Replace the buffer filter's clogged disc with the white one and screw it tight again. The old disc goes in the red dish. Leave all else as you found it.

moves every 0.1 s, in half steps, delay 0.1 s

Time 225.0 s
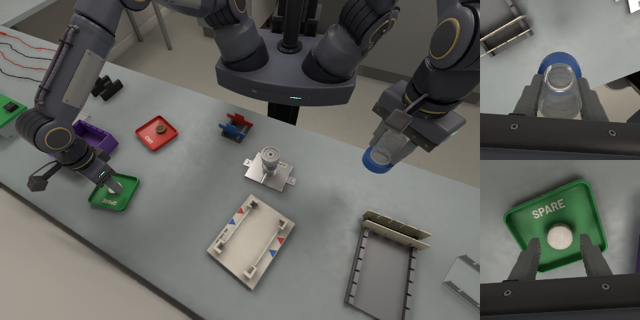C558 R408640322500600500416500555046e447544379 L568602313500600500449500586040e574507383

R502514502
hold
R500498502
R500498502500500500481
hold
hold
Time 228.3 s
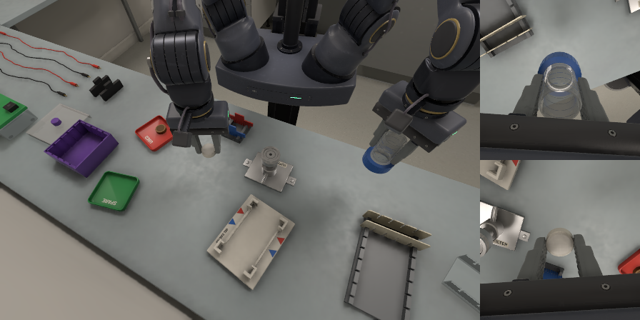C558 R481612327500600500400500502032e476515396 L568602313500600500449500586040e574507383

R616500510500474500500
R612502509500476498500
R604512511500478498500
R587522510500482500500
R556528506500488500500
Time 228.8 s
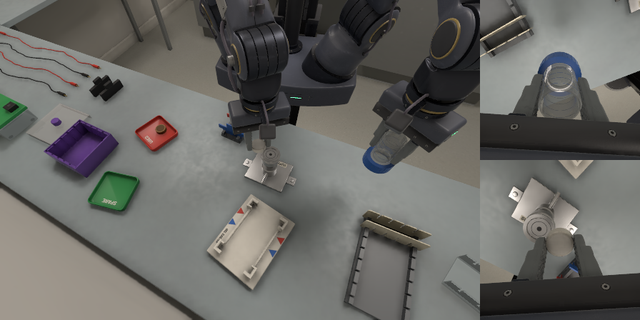C558 R509613329500600500402500481032e486515394 L568602313500600500449500586040e574507383

R529526503
R507516503500498498500
R501506504
hold
hold
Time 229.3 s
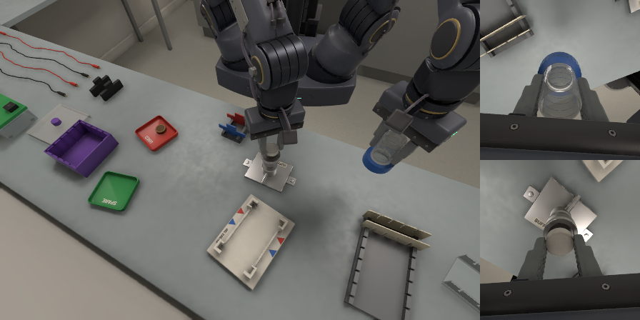C558 R515618330500600500403500477032e490517392 L568602313500600500449500586040e574507382

hold
hold
hold
R496498503
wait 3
R500504502
R500510502
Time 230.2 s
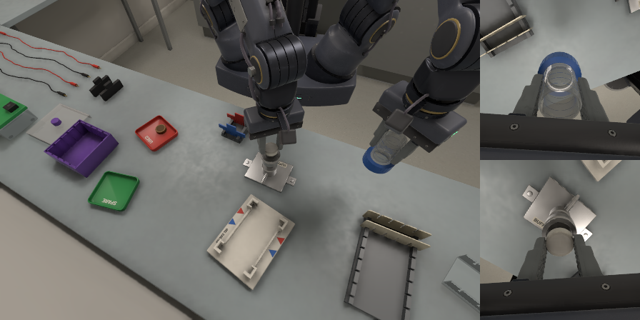C558 R514618330500600500403500477032e490517392 L568602313500600500449500586040e574507383

R498514502
R498514502
R500512502
R500510502
R500506502
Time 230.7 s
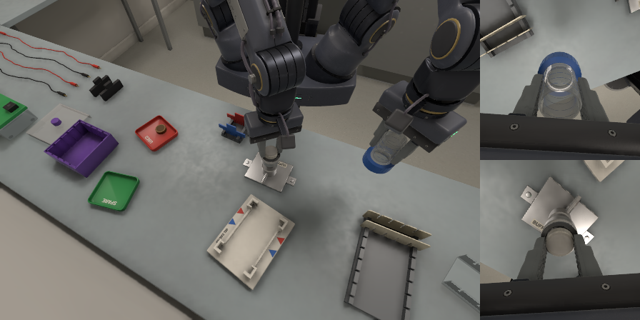C558 R514622330500600500403500477032e490518390 L568602313500600500449500586040e574507383

R498502502
hold
hold
R498500502500500500513
hold
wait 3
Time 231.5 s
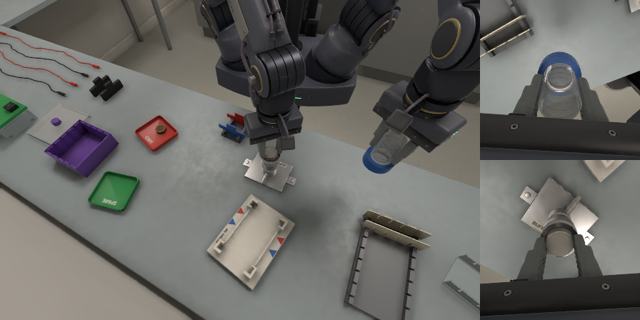C558 R514622330500600500403500477039e491518390 L568602313500600500449500586040e574507382

hold
R500498502
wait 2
R500480502
R496460503
R485432509500504500500
R467420517500510500503 L497498505
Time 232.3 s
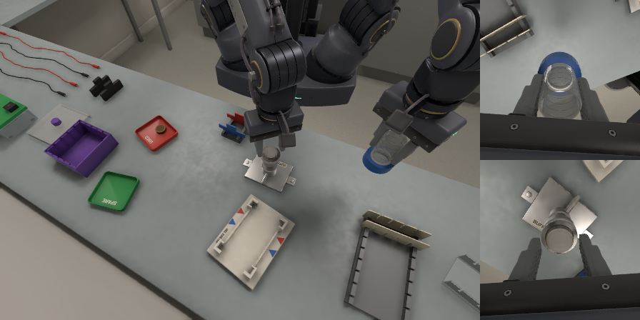C558 R514619330500600500403500477045e490517391 L568602313500600500449500586040e574507383

R436430527500518500500 L483498507
R410458538500524500504e462472554 L464498513
R395476545500530500500 L433498521
R395482547500530500500 L412498529
R395484545500530502500 L397498534
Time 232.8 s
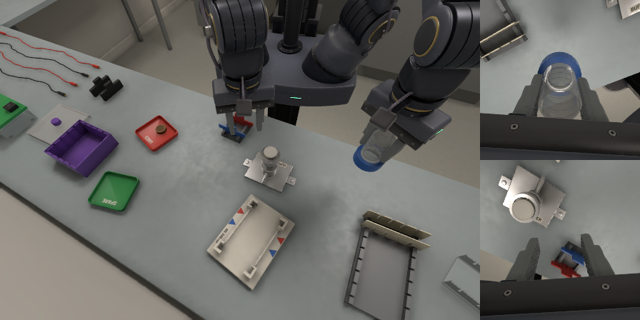C558 R497605337500600500400500493049e481510405 L562602315500600500449500586040e571507384

R397486544500530502504 L395498535
R397486544500530500500 L394498533
R397484544500530500500 L397498534
R406486541502526502500 L399498534
R417486536502524502500 L398502532
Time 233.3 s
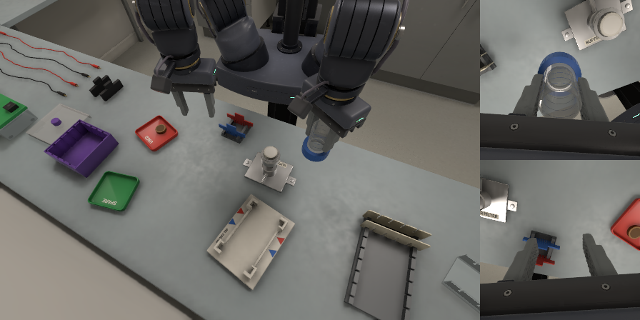C558 R470601347500600499402501520053e470507418 L535602323500600500449500586040e560508389

R440490526500518500500 L412516527
R459492518500512500500 L427528524
R481496510 L458532514
R494498503500502502500 L483530507
L500518502
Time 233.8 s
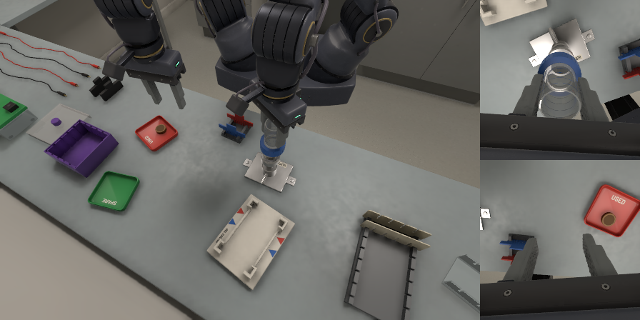C558 R456599353500600500406500533053e466506423 L515606329501600500449500586040e547512391

R504498501 L502506502
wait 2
L502498502
hold
R504498501 L504498501
hold
L504498501
